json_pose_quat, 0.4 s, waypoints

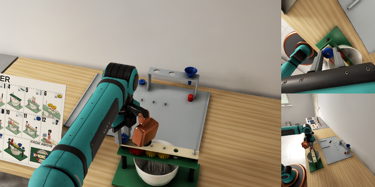R 481 25 1017, 0 0 -100, 92 -38 0, 29. Base. Camera -219 -282 1801, 74 26 -62, 33 -94 0
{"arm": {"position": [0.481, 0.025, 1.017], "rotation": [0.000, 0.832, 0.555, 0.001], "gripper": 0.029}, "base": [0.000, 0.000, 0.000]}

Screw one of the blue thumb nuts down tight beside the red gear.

{"arm": {"position": [0.482, 0.025, 1.017], "rotation": [0.000, 0.987, 0.160, -0.005], "gripper": 0.025}}
